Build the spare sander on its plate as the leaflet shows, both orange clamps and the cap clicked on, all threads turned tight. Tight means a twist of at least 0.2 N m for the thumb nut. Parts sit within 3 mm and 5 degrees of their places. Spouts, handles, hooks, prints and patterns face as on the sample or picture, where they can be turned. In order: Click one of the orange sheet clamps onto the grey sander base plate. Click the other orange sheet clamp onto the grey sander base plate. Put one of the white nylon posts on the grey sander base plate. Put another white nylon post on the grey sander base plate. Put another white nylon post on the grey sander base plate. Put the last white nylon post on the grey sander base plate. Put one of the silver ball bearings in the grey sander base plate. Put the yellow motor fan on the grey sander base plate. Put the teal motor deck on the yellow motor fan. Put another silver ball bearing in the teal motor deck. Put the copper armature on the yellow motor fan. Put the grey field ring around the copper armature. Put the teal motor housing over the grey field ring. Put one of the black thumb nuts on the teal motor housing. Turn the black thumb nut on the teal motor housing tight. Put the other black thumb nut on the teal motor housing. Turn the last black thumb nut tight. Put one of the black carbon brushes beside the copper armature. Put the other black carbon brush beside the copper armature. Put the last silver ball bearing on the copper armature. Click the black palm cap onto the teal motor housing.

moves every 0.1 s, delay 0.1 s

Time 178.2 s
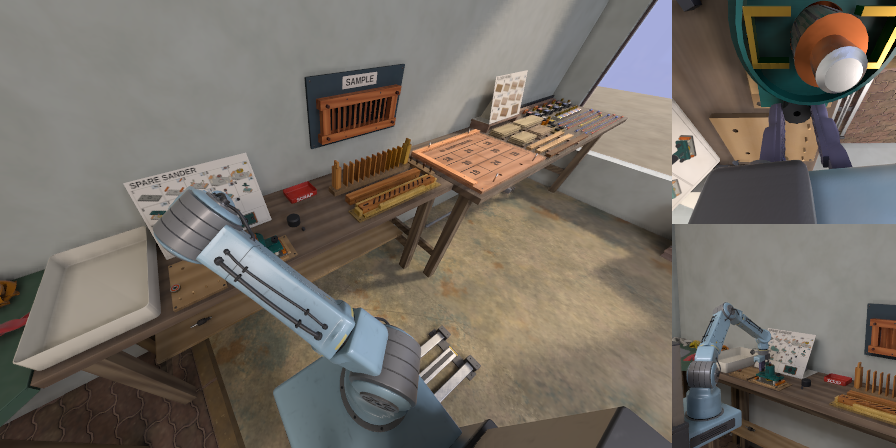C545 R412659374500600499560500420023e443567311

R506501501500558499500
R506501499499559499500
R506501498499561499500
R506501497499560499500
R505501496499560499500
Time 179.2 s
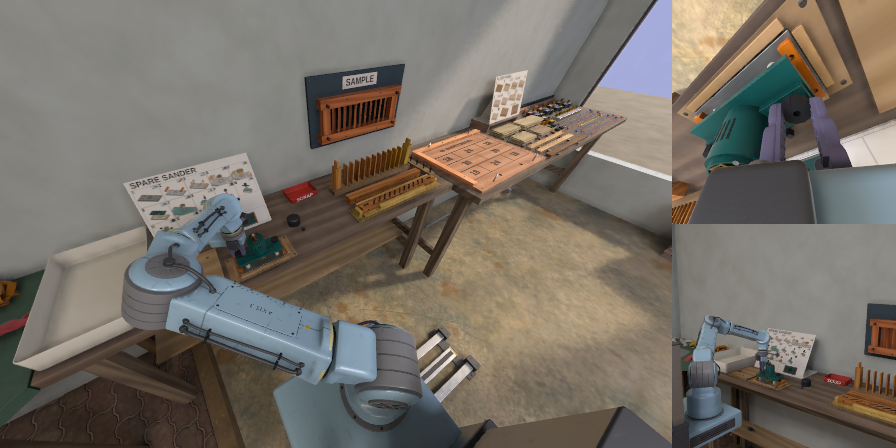C545 R417658372500600500400499496023e428586294

R501500499
hold
hold
R501500501500486500500
R502500503500471500500
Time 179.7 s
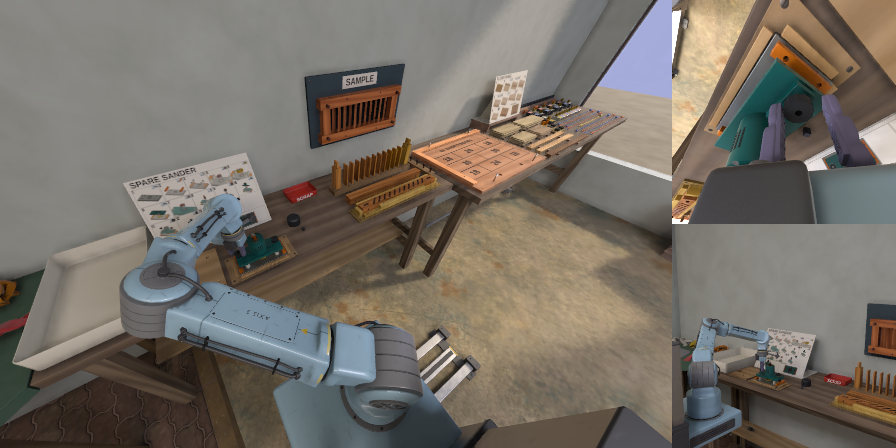C545 R417658371499600500401499514035e427588292

R501500506500456500500
R498500507500446500500
R496500507500441501500
R495500506500441501500
R494500505500441501500
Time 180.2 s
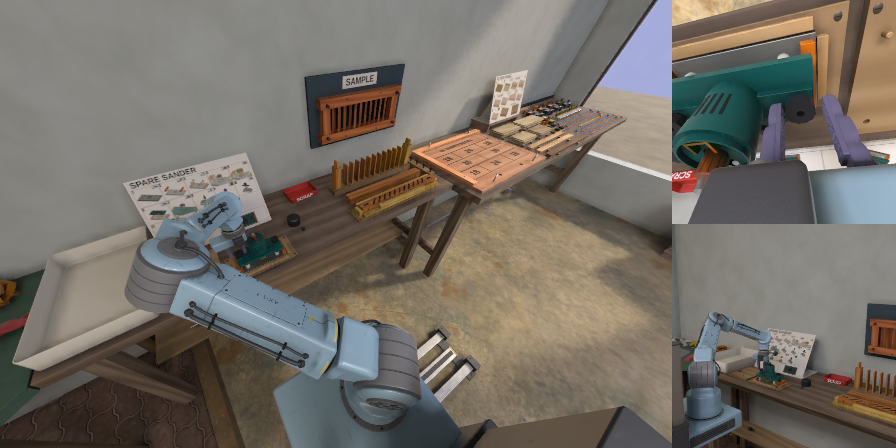C545 R417658374500600499423499436035e432578299

R493499503500440501500
R492499501500441501500
R492500500500440500500e512488513
R493500498500441500500e511490512
R493500496500440501500e513488512
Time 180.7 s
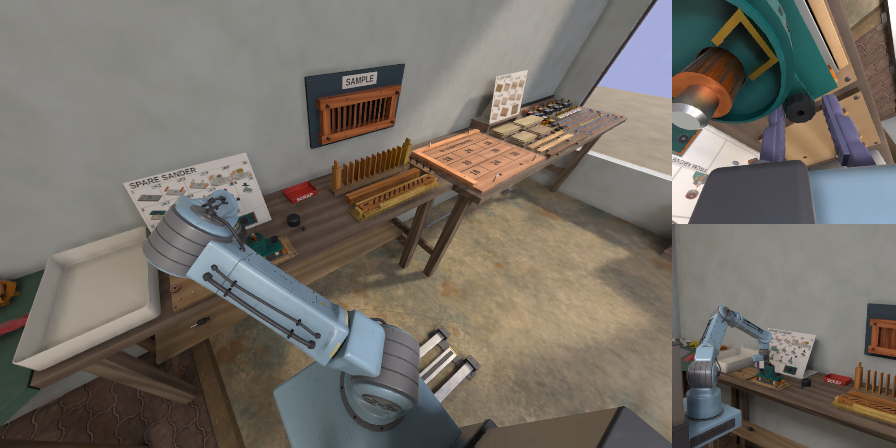C545 R413659375500600499524499403035e440570308

R495500495500440501500
R496500494500443501500
R498500494500453500500
R500500495501463500487
R501500497500481500500
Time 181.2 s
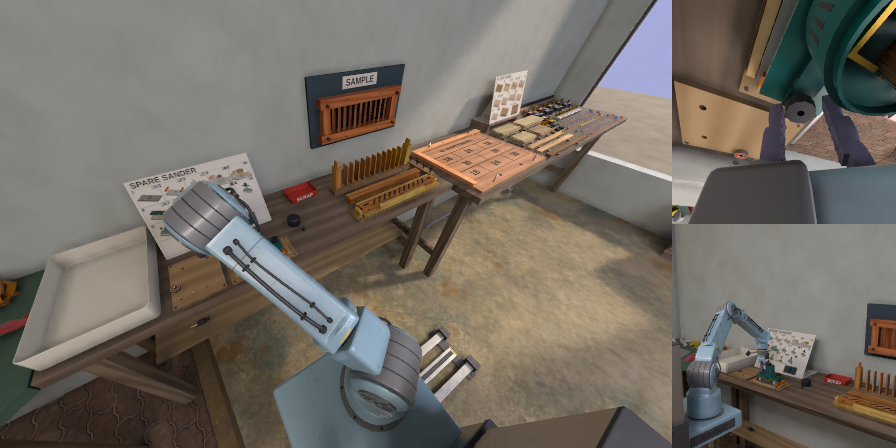C545 R411659373500600499596500473035e447564315

R501500500500497500500
R501500502500513500500
R501501502500528500500
R502501504500543500500
R504500505500554499500
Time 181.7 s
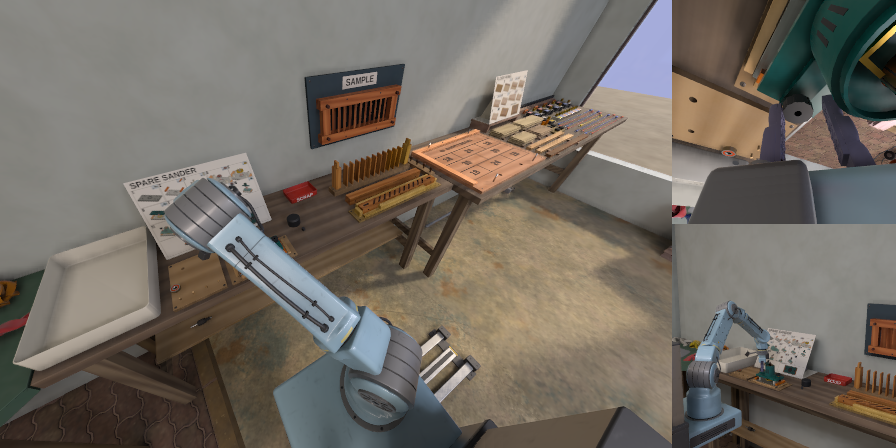C545 R411659372500600500595500470033e447563314

R505500505499559499500
R506500504499561499492
R507500502500559499500e484515484
R507500501500560499500e483516483
R507500500500560499504e484517484
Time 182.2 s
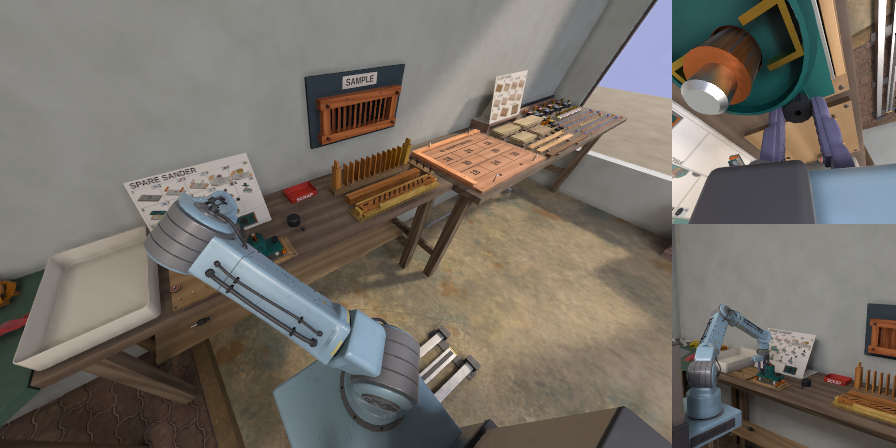C545 R413659374500600500519500402025e440570307

R507500498499560499500e485518484
R506500496499560499500
R505500495500560499500
R503500495500559499500
R502500494500558499500
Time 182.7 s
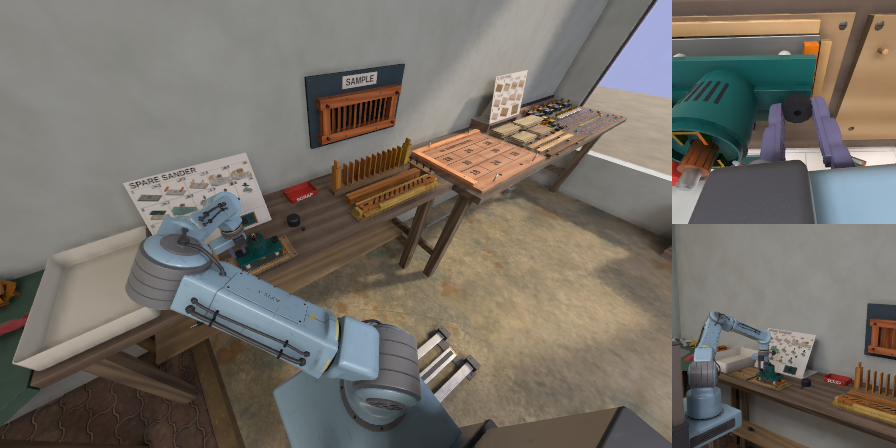C545 R416659373500600500420499440025e431579298

R501500495500549499500
R500500496500536499510
R500500497500519499509
R500500498
hold
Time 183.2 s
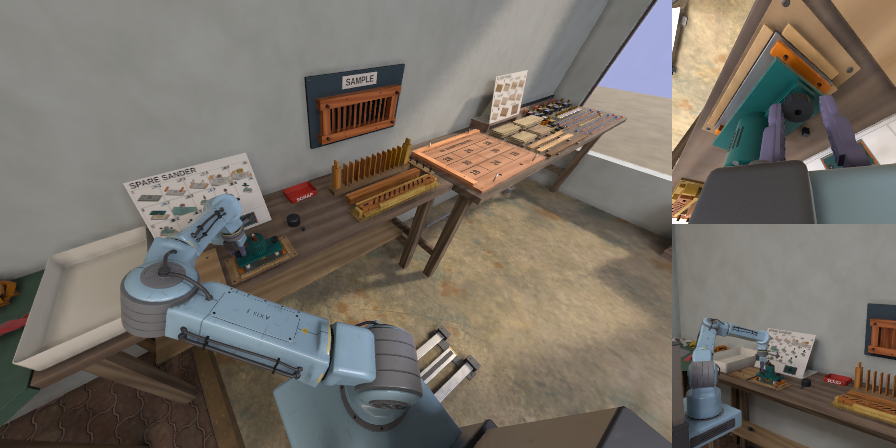C545 R417658371500600500401500514034e427588292

R500500500
hold
R500500500500500500500
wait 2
R501500502500486500500
R502500504500471500500
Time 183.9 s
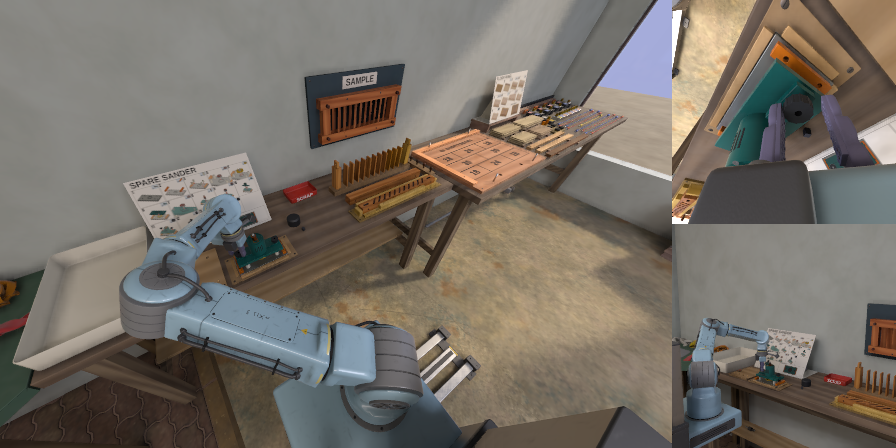C545 R417658371500600500401500512034e427588292

R501500506500456501500
R498500507500446501500
R496499507500441501500
R495500506500440500500
R494500505500440500500
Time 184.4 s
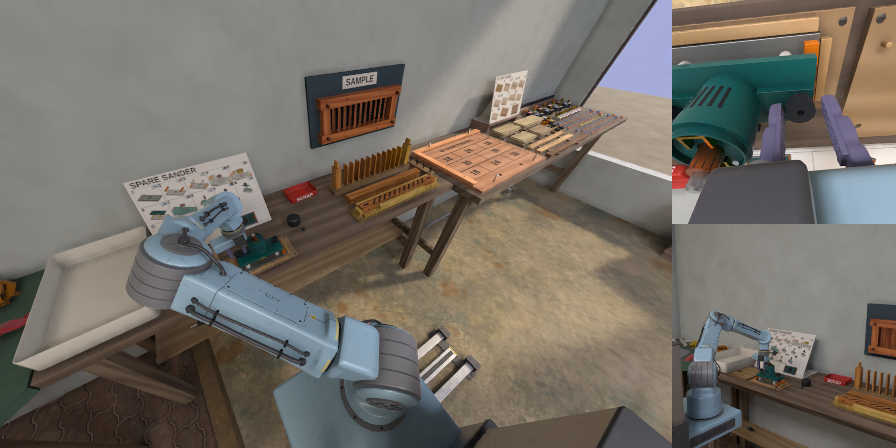C545 R417659374500600500431500428034e432578299

R493500503500441501500e512486516
R492499501500440501500
R493500499500441500500
R493500498500440500500
R493500497500440501500
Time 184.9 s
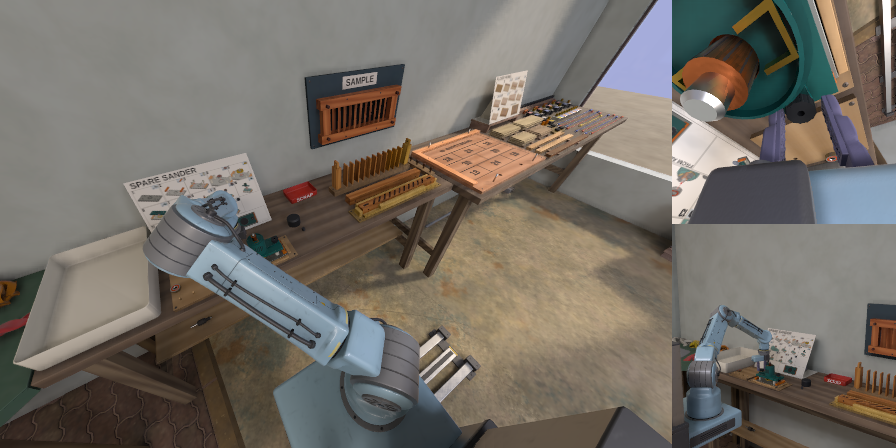C545 R413659375500600500534500406034e439570308

R494500495500440501500
R496499494500443500500
R498500494500452500500
R500500495500464500487
R501500497500481500500
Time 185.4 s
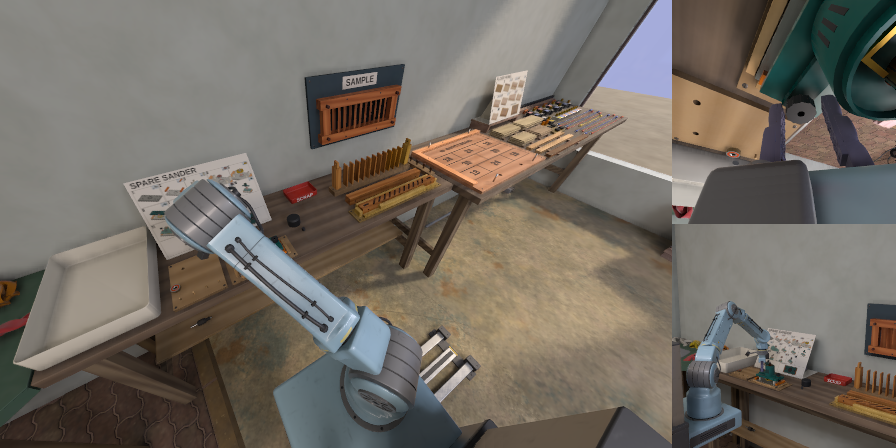C545 R411659372500600500598500479034e447564315

R501500499500496500500
R501500501500513500500
R501501503500528500492
R502501504500543500500
R503501505500555499500e484513486
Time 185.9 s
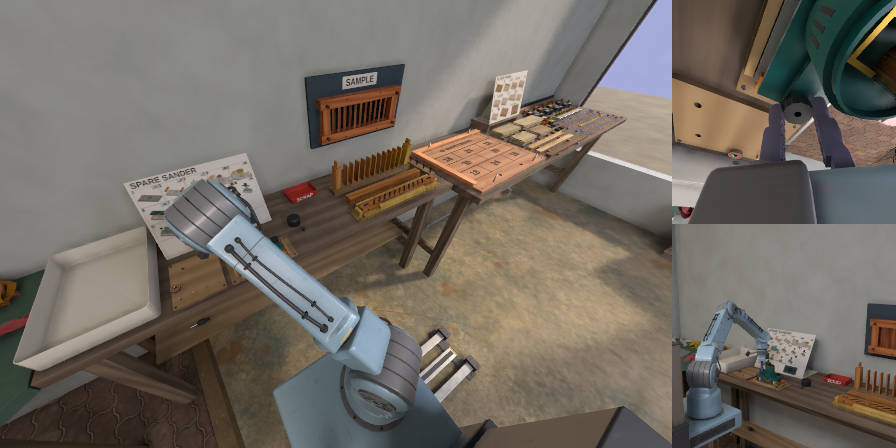C545 R411659373500600500593500463025e447563315

R504501504499560499504e483514484
R505501503499560499500
R506501502499560499500
R506501501500560499500
R506501499500560499500
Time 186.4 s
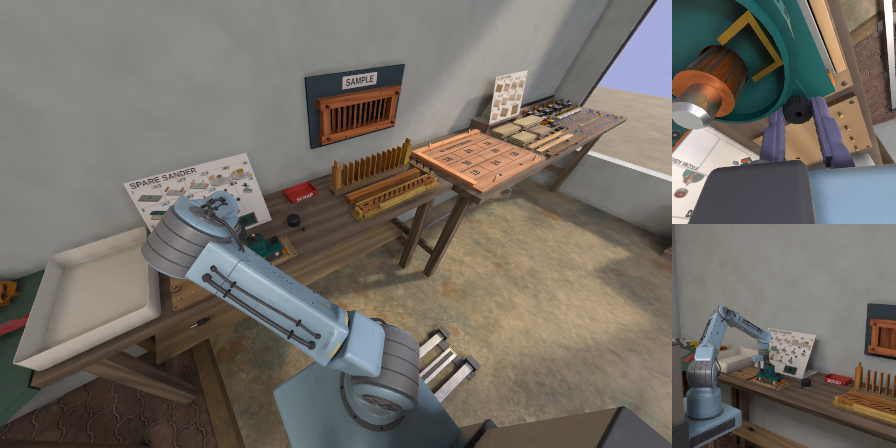C545 R414659375500600500508500400025e439570307

R505501498500559499500
R505501497500560500500
R504501496500561500500
R503501495499560499500e485524483
R502501495499558499500e486525484
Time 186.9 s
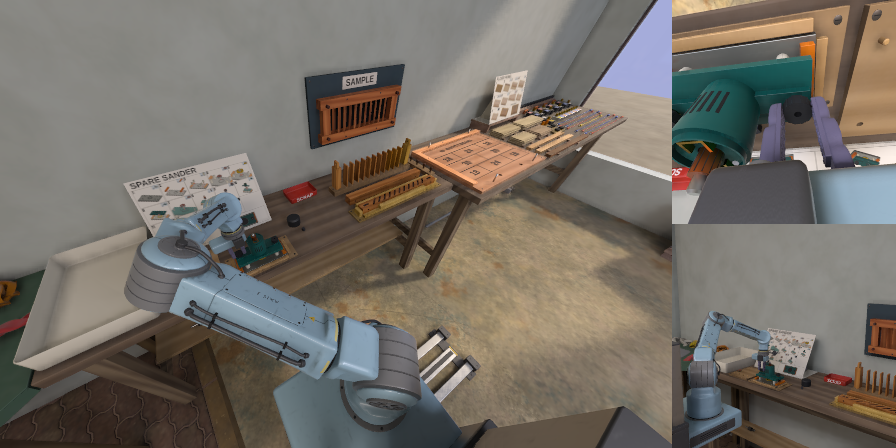C545 R417659373500600500414500450025e432579298

R501500496500548499500e489521486
R501500497500536499510
R501500498500520499509
R501500499500507499500
hold
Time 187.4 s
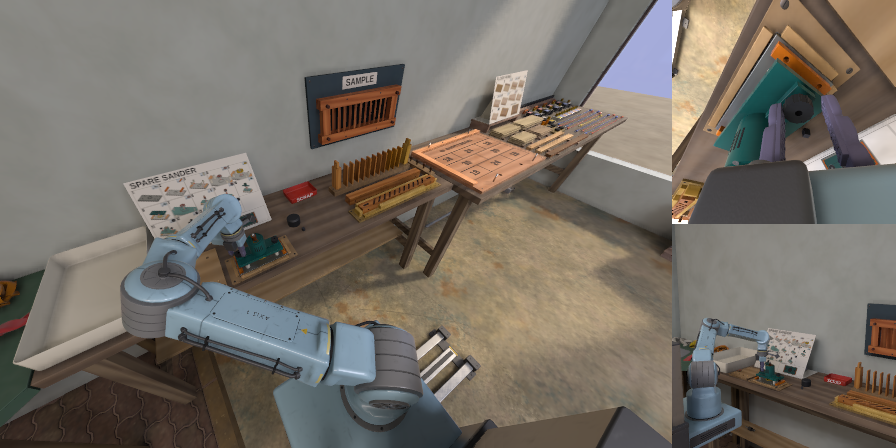C545 R417659371500600499401500514034e427588292

hold
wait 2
R501500502500486501500
R502500504500471501500
R501500506500456501500
R498500507501446501500
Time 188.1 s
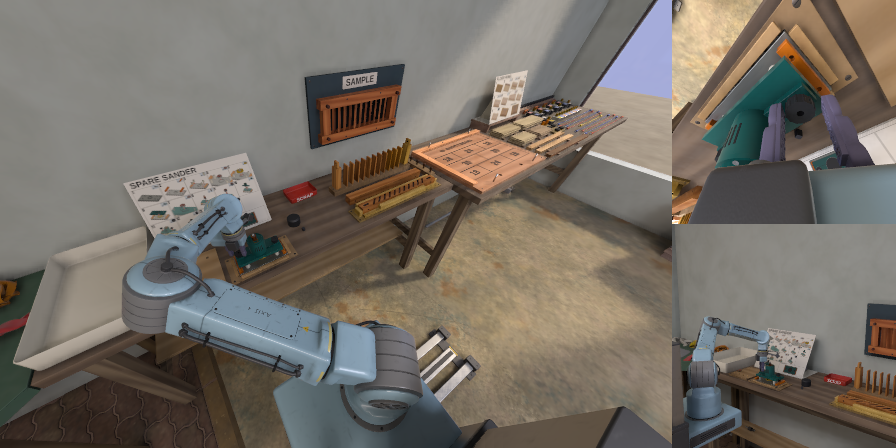C545 R418659372500600499400500493034e428585294

R496500507501440501500
R495500506500440500500
R493500505500440500500
R493499503500441501500
R493499501500441501500
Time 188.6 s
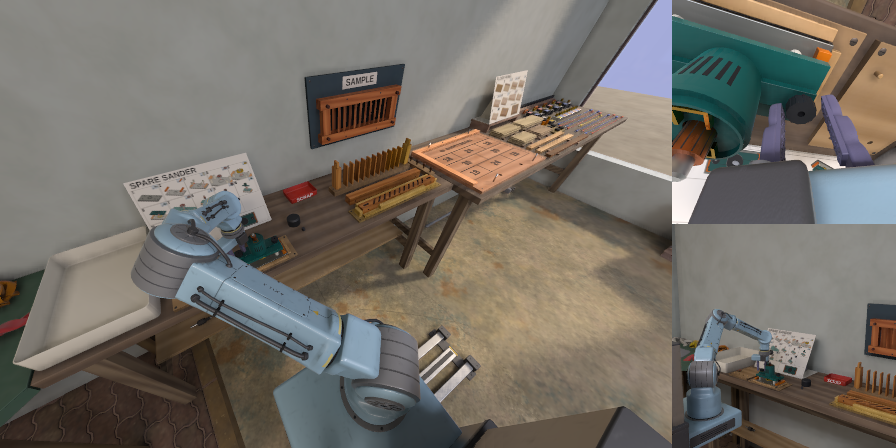C545 R416659375500600500459500409034e435575303

R493500500500441500500
R492500498500441500500e511490512
R493500496500440501500
R495500495500440501500
R496500494500444500500
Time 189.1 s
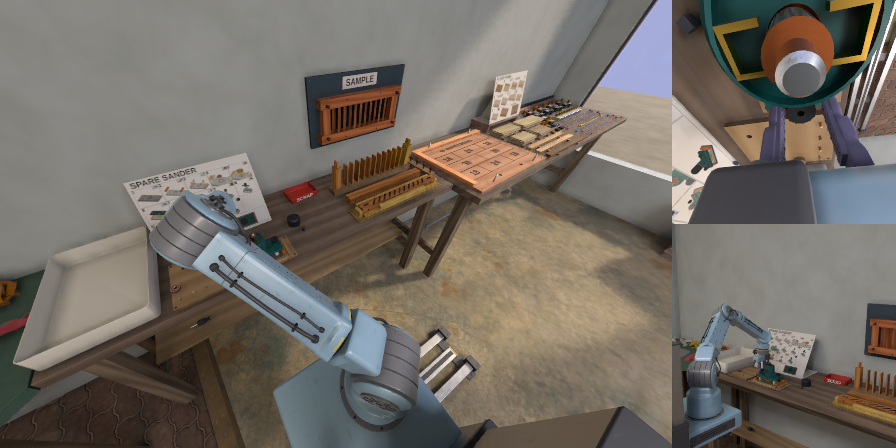C545 R412659374500600500565500424034e443567311

R498500494500452500500
R500500495500464500487
R501500498500480500500
R501500499500496500500
R501500501500513500491
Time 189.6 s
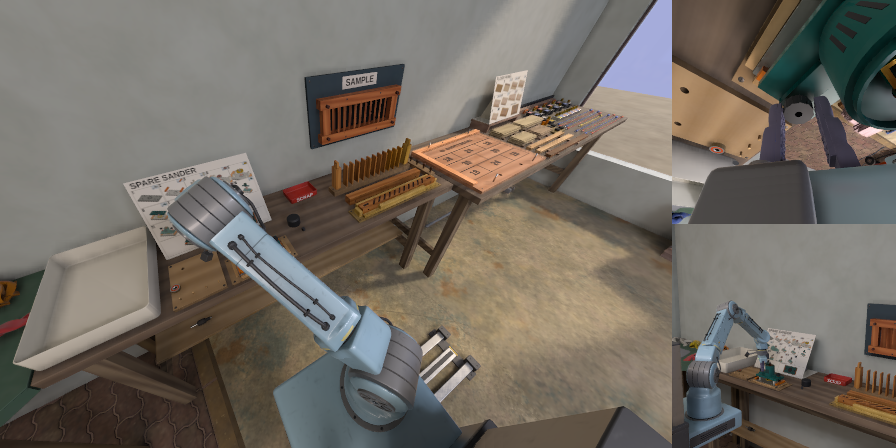C545 R411659372500600500599500490026e448563316

R502500502500529500500
R503500504500544500500
R504500504499554499504
R504500504499559499500
R505500503500561499500e483515484
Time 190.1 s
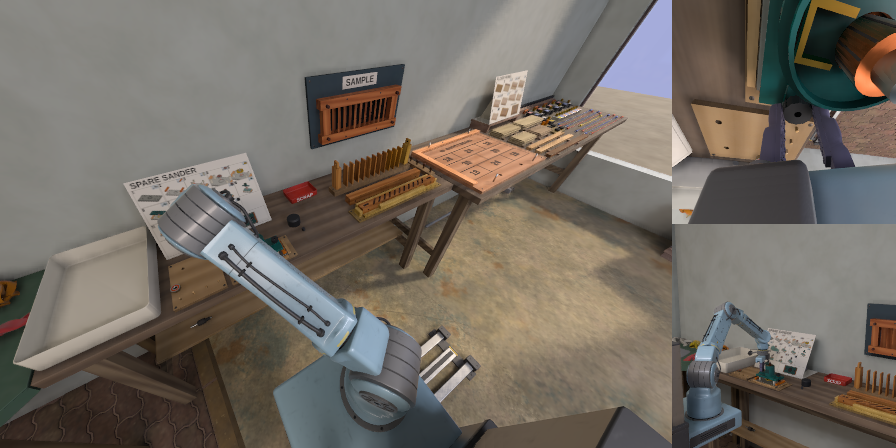C545 R412659374500600500577500436025e444566312

R506500502500559499500e483516483
R506500501499559499500
R506500499499560499500
R506500498500560499500
R505500497500560499500
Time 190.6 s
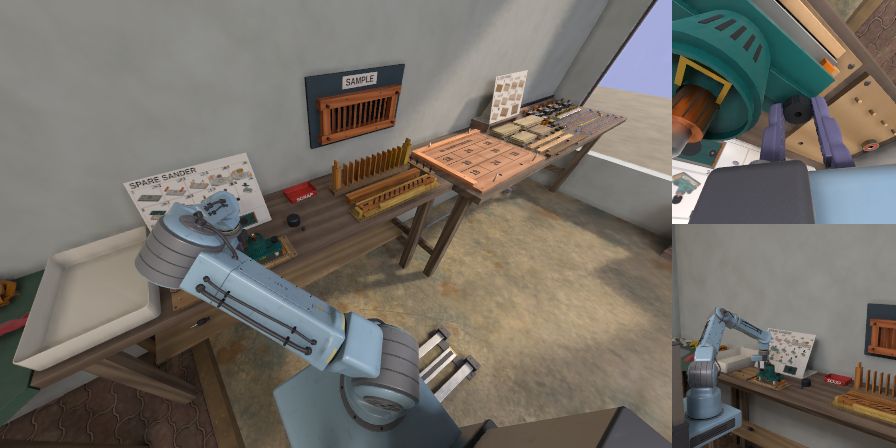C545 R415659374500600500475500403025e436573304

R504500496499559499500
R503500495500559500500
R502500495500558500500
R501500495500548499500
R501500497500535499510
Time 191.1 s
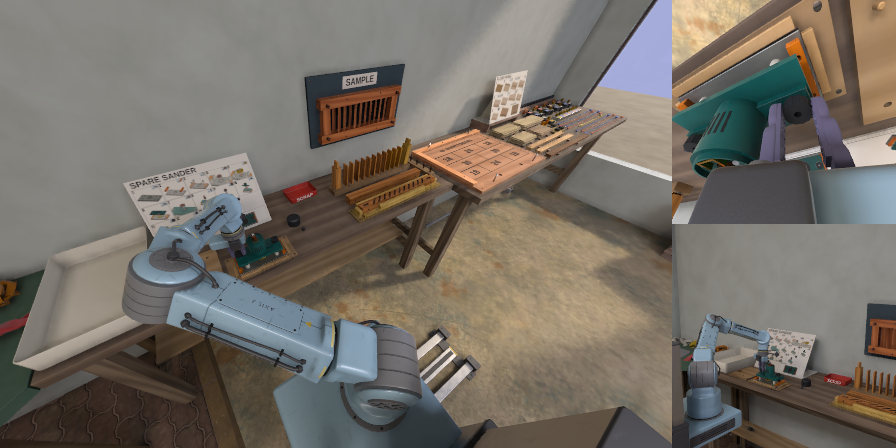C545 R417659372499600500402499481025e429584295

R501500498500520500509
R501500499
hold
R500500500500500499500
R500500500
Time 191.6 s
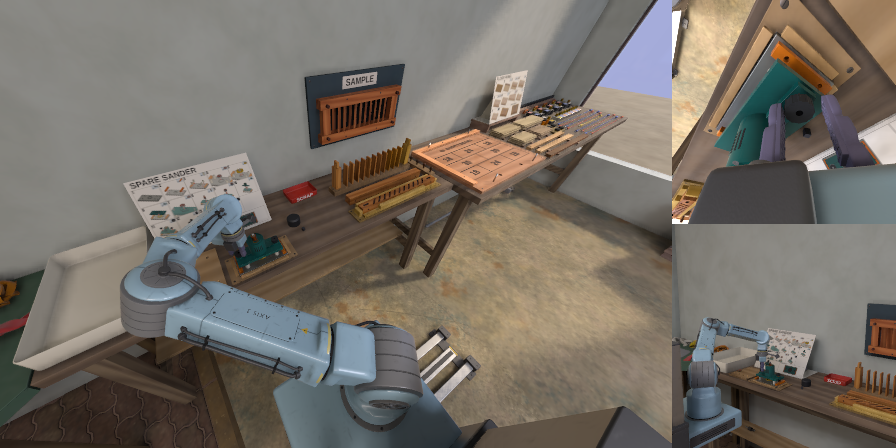C545 R417659371499600500401499514034e427587292

hold
hold
hold
R501500502500486501500e502496503
R502500504500471501500
R501500505500457500500
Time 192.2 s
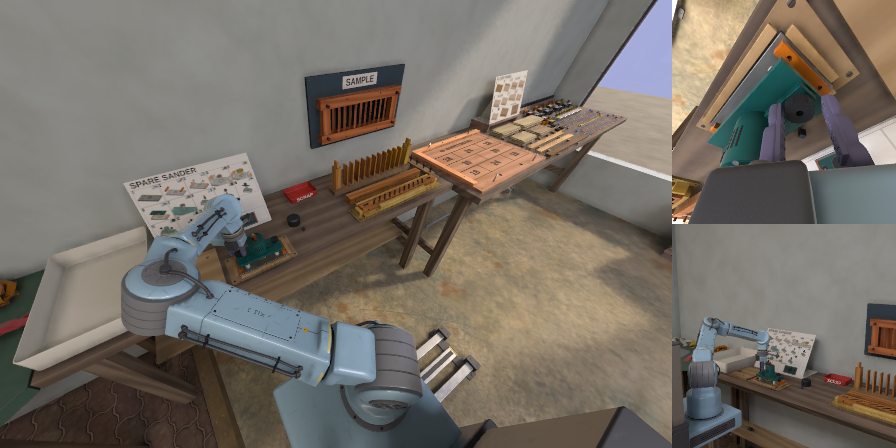C545 R417659372499600500400499500034e427587293

R498500507500446500500
R496500507500441501500
R495500506500440501500
R494499504500440501500
R493499503500441501500
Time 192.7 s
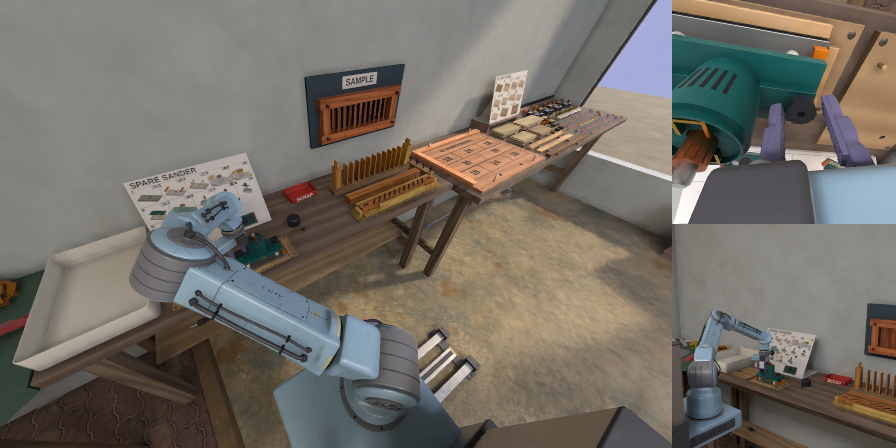C545 R416659375500600500449500414034e434576301

R492500502500441501500
R492500500500441500500
R493500498500441500500
R493500496500440501500e512489511
R495500495500441501500
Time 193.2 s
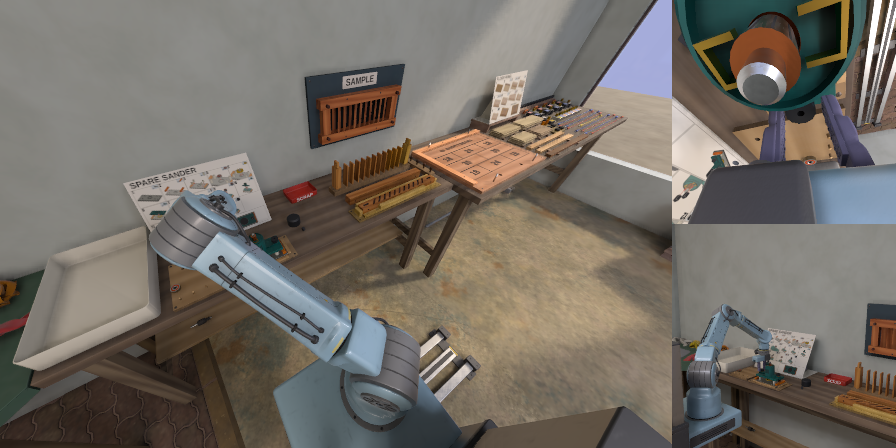C545 R412659375500600499555500416034e442568310

R496500494500442500500
R498500494500452500500
R499500495500464501487
R501500497500481500500
R502500499500496500500
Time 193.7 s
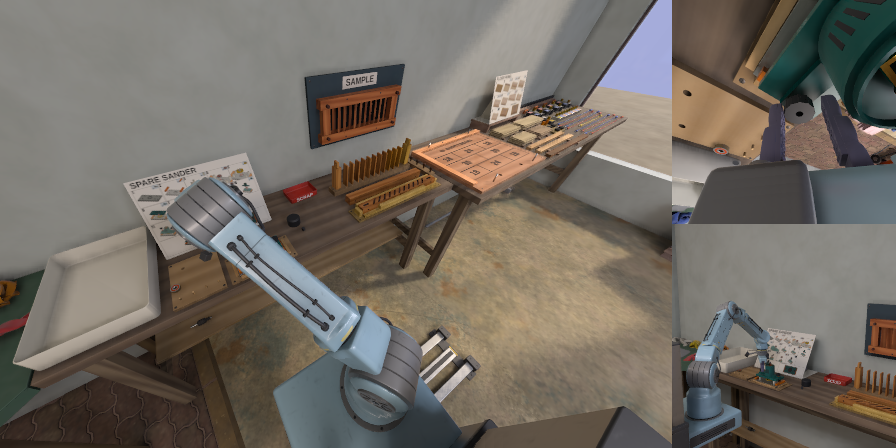C545 R411659372500600499599500488030e448563315

R501500501500513500500
R502500502500528500492
R503500504500544499500
R504501505500556499500
R504501504500560499504
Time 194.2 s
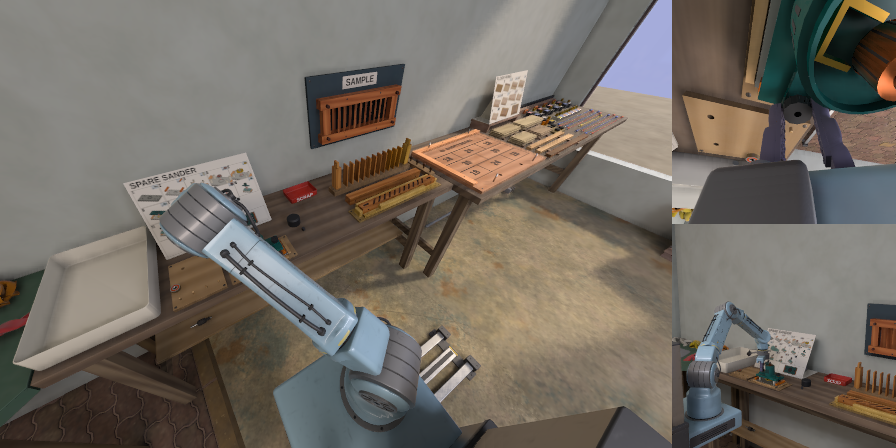C545 R412659373500600500583500445025e446565313

R505501503499560499500
R506501502499560499500e483516484
R506501501499559499500
R506501499500559499500
R506501498500561499500
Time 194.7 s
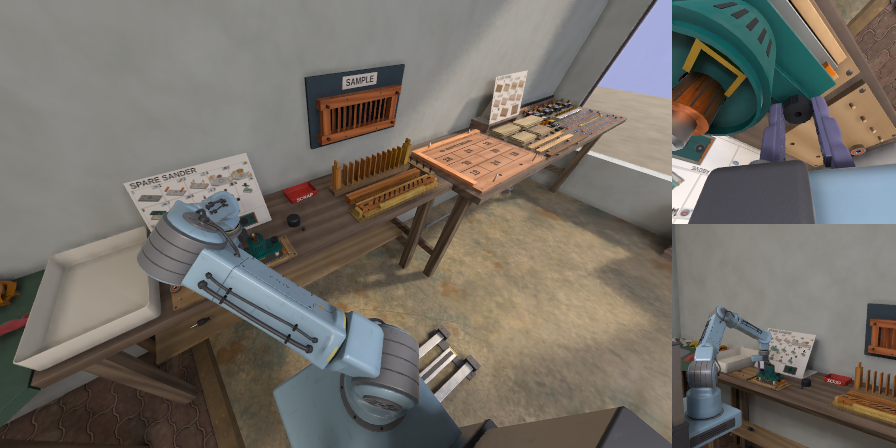C545 R415659375500600500486500401025e438572306

R505501497499561499500
R504501496499560499500
R503500495500560499500
R502500494500557499500
R501500495500547499500
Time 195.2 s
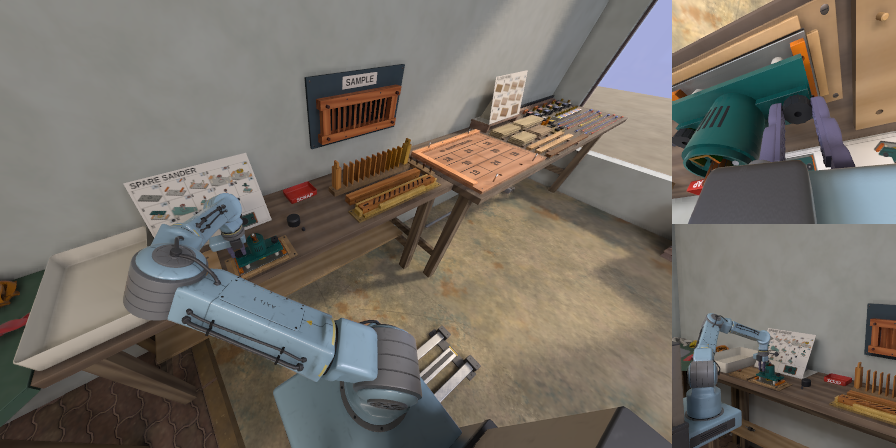C545 R417659372500600499404500471025e430582297

R501500496500535500510
R501500498500521500509
hold
hold
R501500500
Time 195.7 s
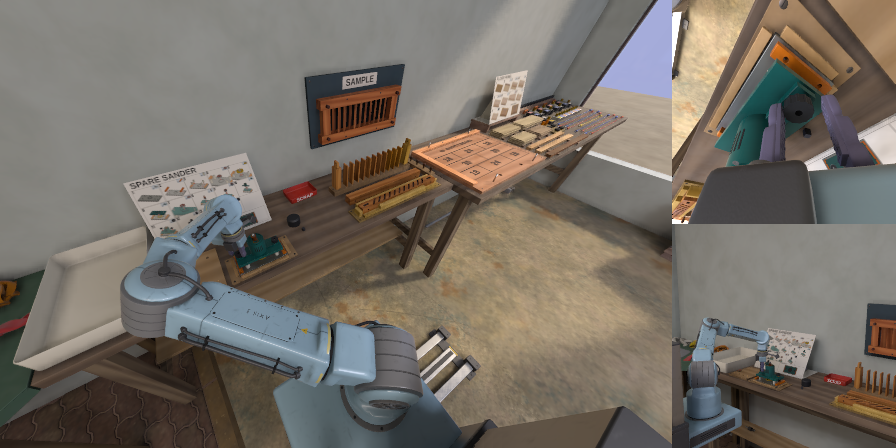C545 R417659371499600499401499515034e427588292

hold
hold
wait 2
R501500502500486500500
R501500503500471500500e505491507
R500500505500456500500
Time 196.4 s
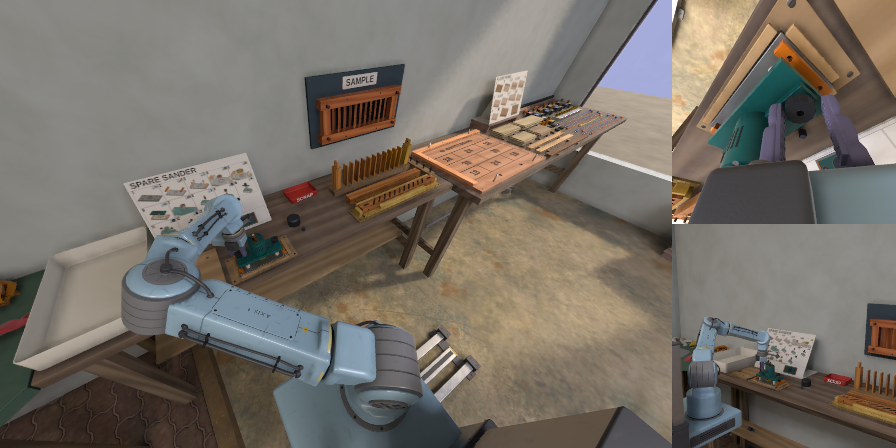C545 R418659372500600499400500500034e427587293

R498501507500446500500
R497499507500442501500
R496499506500441501500
R494499505500440501500
R493500503500441501500
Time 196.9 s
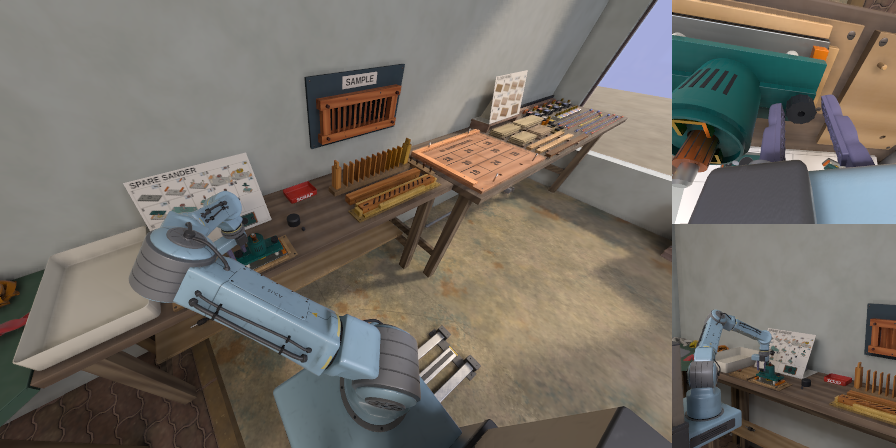C545 R416659375500600500448500415034e434576301

R492500501500440501500
R492500499500440500500
R493500498500441500500
R493500497500440501500e512489512
R494500495500441501500
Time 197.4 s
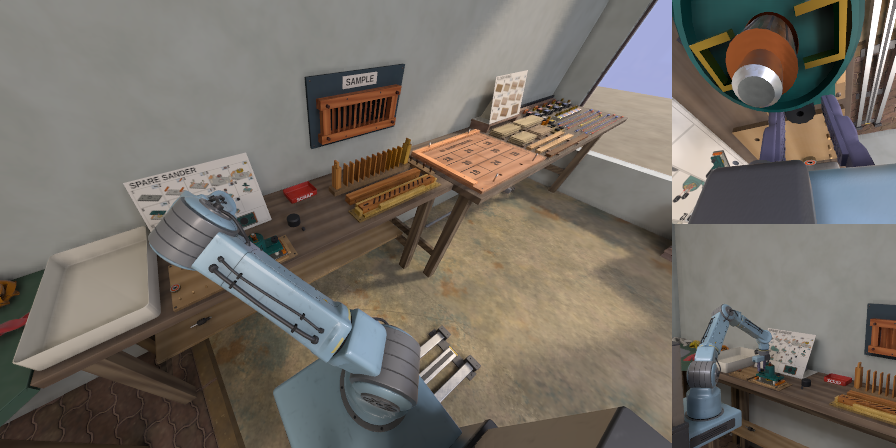C545 R412659375500600500555500417034e441568310

R495500494500443500500
R498500494500452500500
R500500496500464501487
R501500497500481500500
R502500499500496500500
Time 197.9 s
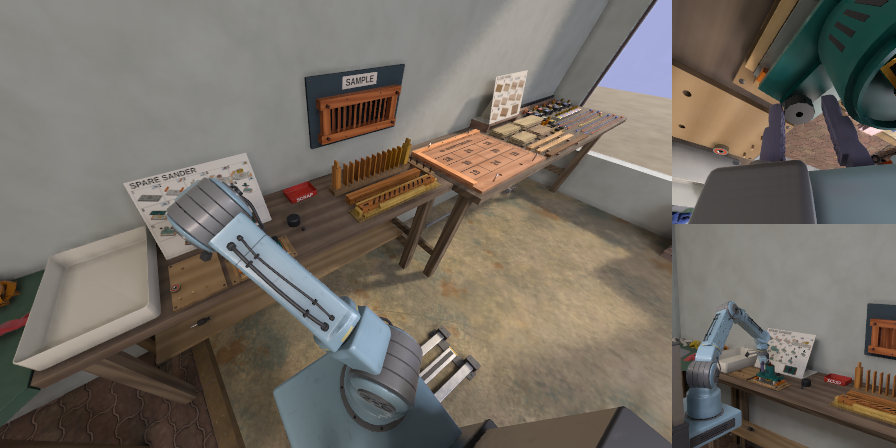C545 R411659372500600499599500488032e448563315

R501500500500512500500
R502500502500526500492
R502500504500542499500
R503501504499554499500
R504500504500558499504
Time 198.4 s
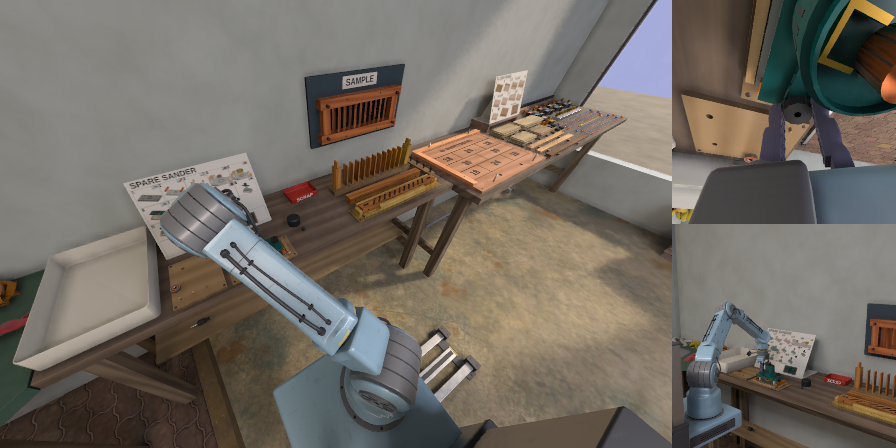C545 R412659373500600500584500446025e446565313

R505500503500559499500
R505501502499559499500e484515484
R506501501499558499500e484516484
R506501499500558499500e485516484
R506501498500559499500e486517484
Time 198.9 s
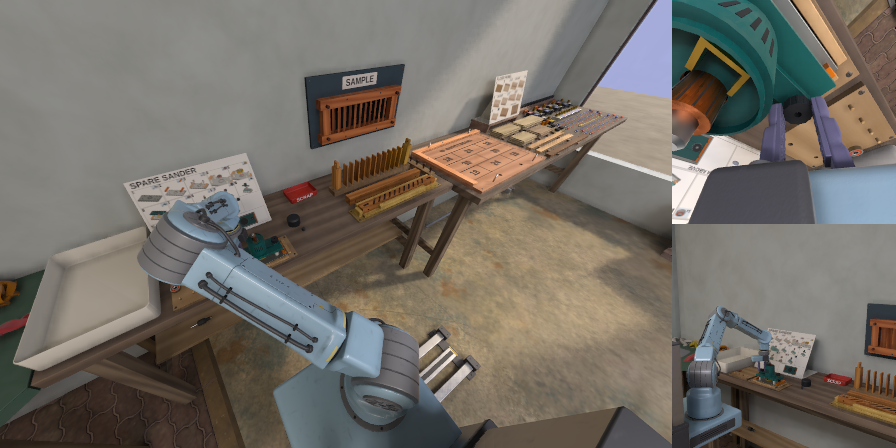C545 R415659375500600500490500401025e438572306

R505500497499560499500e486519484
R504500496499559499500
R503500495500560500500
R503500495500560500500
R501500495500558499500
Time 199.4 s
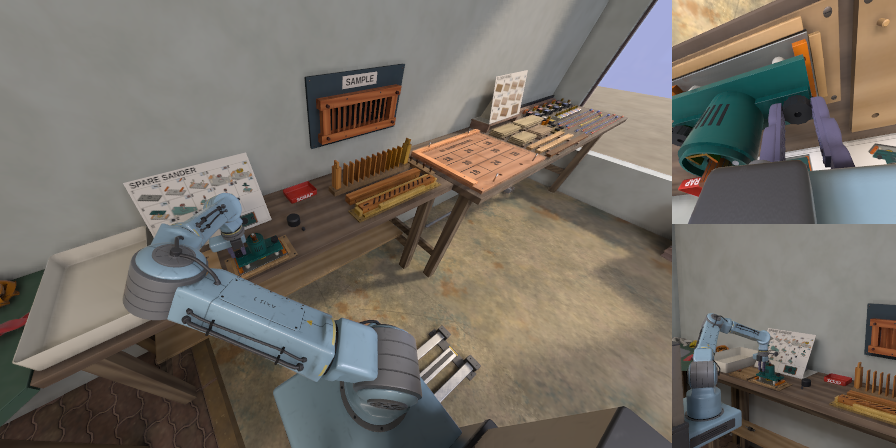C545 R417659372500600500406500466025e430581297

R500500495500556499500
R500500496500545499500e487533487
R501501498500532499500e484551488
R501500499500519499500e487550492
R501500500500508499500
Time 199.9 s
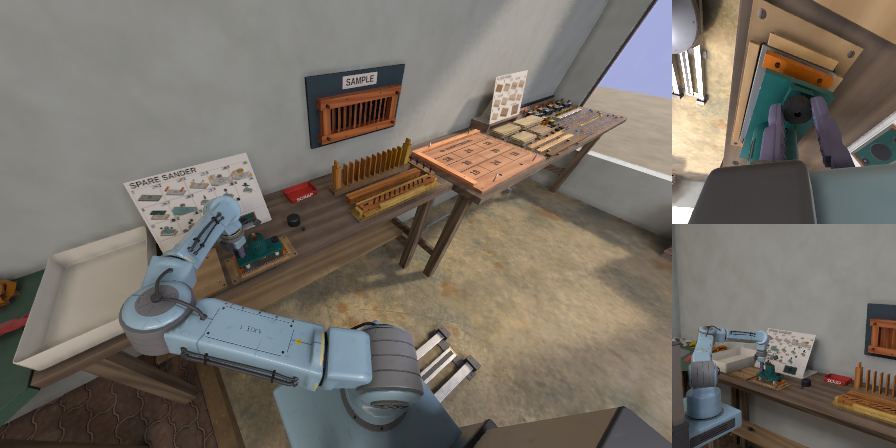C545 R417659370499600500411499545025e423599289

R501500500
hold
hold
R501500500500500499490
R500500500500502499500e499509499
R500500500500508499500e497525499
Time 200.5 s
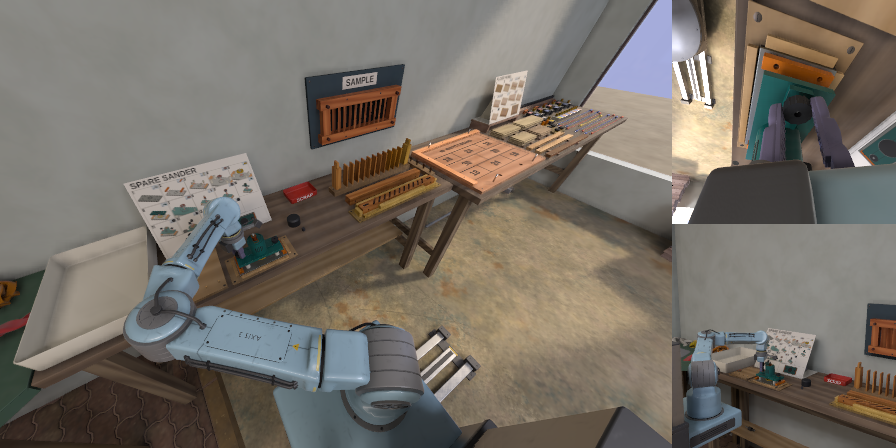C545 R416659370499600500413499549024e421606288

R500500499500513499500e496540502
R500500499500510499500
hold
Re500506502
hold
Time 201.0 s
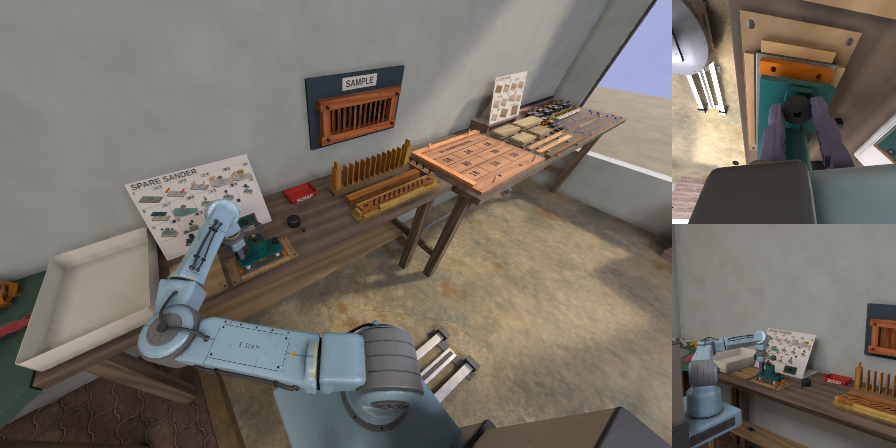C545 R416660369499600500420499560024e420619288

hold
R501500500500501499510
R503500500500499499500e500505501
R504500501499489500500e500506502
R503500502499478500500e501496502
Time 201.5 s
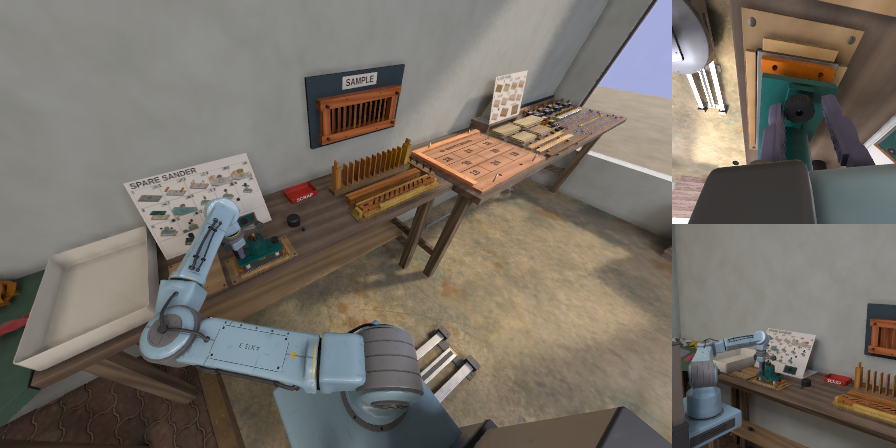C545 R417659369500600500418500558035e420620288

R502500504500465500500
R502501505500453500500
R501499507500449501500
R499500506500450501500
R497500505500458501500
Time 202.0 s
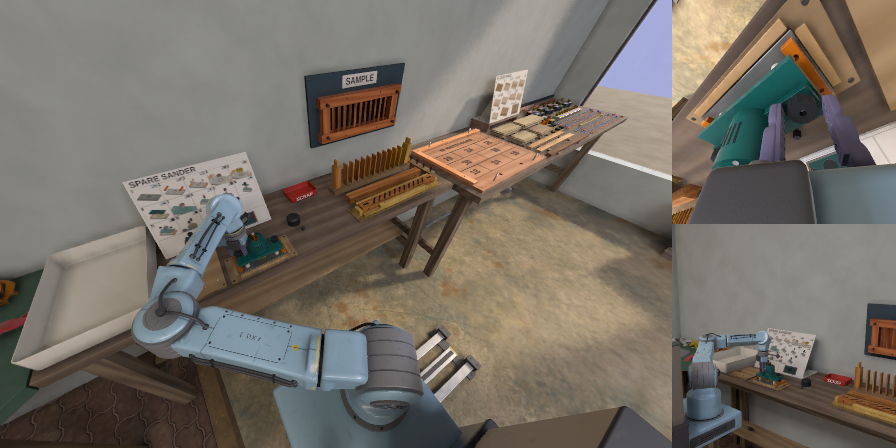C545 R418658372500600499401500485035e421610290

R497499503500470501487
R498500501500484500500
R499500499500497500500
R499500498500509500500
R501500498500521500493
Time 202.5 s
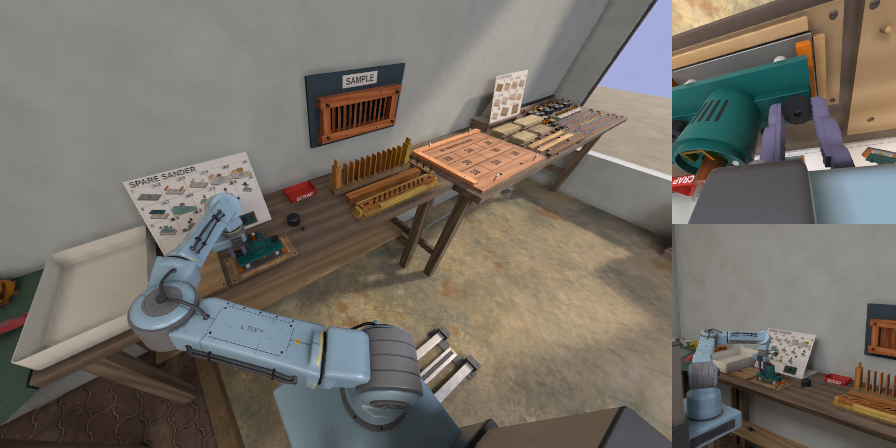C545 R417658373500600499413499451025e422603292

R501500497500533499500
R501500496500541499500
R501500496500537499500
R500500501500489500500
hold
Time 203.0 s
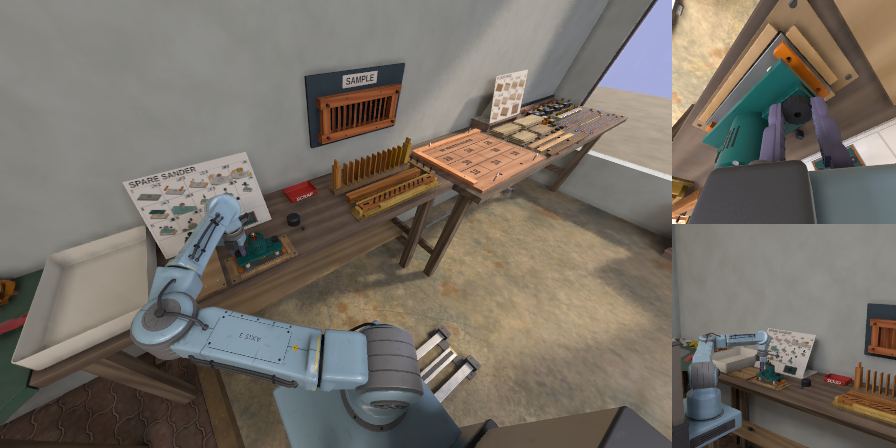C545 R417658371500600499400500502024e421610290

hold
R500500500500499500505
hold
R500500500500500500490
hold
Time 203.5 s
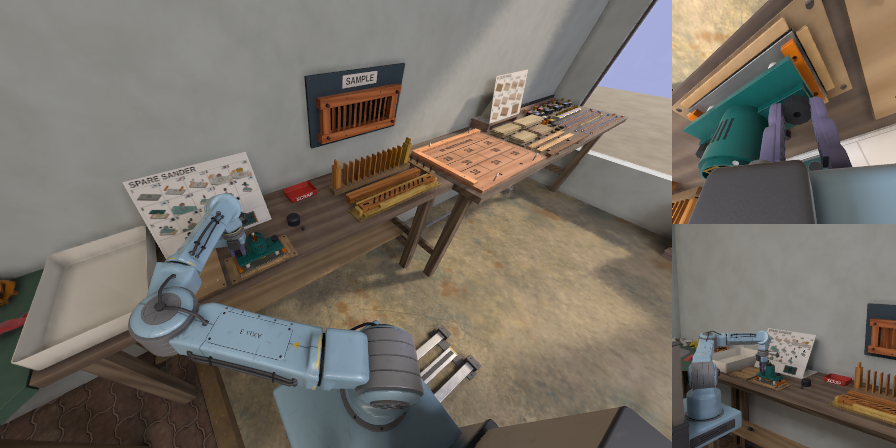C545 R417658372500600499402500482023e422607291

R500500500500502500500
R500500499500509500500
R500500498500516500500
R500500498500519500500
R500500498500518500500e498514499
